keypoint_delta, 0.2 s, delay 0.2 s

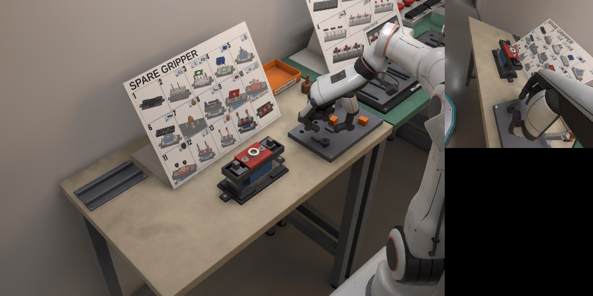R 245 877 1027, -1 100 0, -100 -1 6, 19, tips 24 39 154, 24 95 157, 9 62 105, -14 57 94, -30 56 84. Base. Camera 942, -3 67 74, 100 4 0

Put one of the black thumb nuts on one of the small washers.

R499525499504499502495499502t500500500i500500500m500500500r500500500l500500500 B500500500
